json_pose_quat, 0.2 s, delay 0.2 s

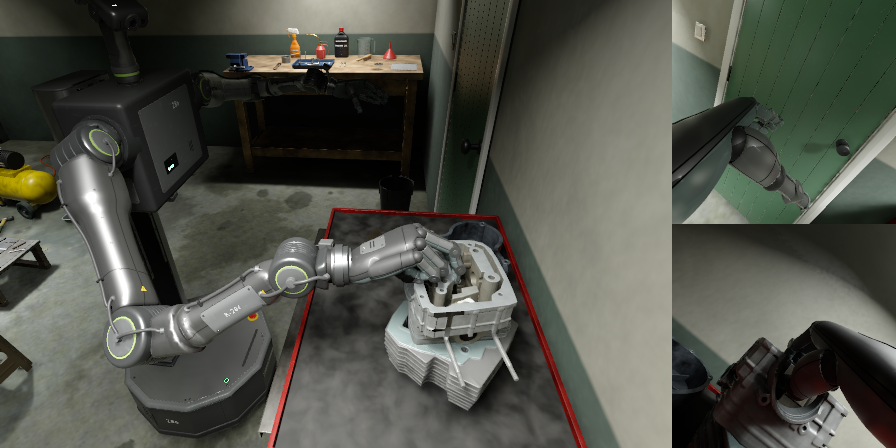R 848 -487 174, 83 0 -56, 55 17 82, 0, tips 21 50 146, 26 68 146, 7 63 144, -12 51 67, -26 50 60. L 668 512 146, 70 -54 -48, -67 -72 -18, 114, tips 18 13 147, 25 -124 148, 5 -124 149, -15 -125 145, -33 -123 122. Camera 744 -974 600, -13 82 -56, 99 14 -3
{"right": {"position": [0.848, -0.487, 0.174], "rotation": [0.359, 0.568, 0.676, 0.302], "gripper": 0.000, "thumb": [0.021, 0.050, 0.146], "index": [0.026, 0.068, 0.146], "middle": [0.007, 0.063, 0.144], "ring": [-0.012, 0.051, 0.067], "little": [-0.026, 0.050, 0.060]}, "left": {"position": [0.668, 0.512, 0.146], "rotation": [0.115, 0.780, -0.359, 0.499], "gripper": 0.114, "thumb": [0.018, 0.013, 0.147], "index": [0.025, -0.124, 0.148], "middle": [0.005, -0.124, 0.149], "ring": [-0.015, -0.125, 0.145], "little": [-0.033, -0.123, 0.122]}}

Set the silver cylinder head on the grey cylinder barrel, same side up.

{"right": {"position": [0.845, -0.486, 0.176], "rotation": [0.262, 0.590, 0.712, 0.278], "gripper": 0.002, "thumb": [0.020, 0.048, 0.146], "index": [0.026, 0.072, 0.147], "middle": [0.007, 0.068, 0.145], "ring": [-0.012, 0.051, 0.066], "little": [-0.025, 0.049, 0.061]}, "left": {"position": [0.668, 0.513, 0.146], "rotation": [0.115, 0.780, -0.359, 0.500]}}
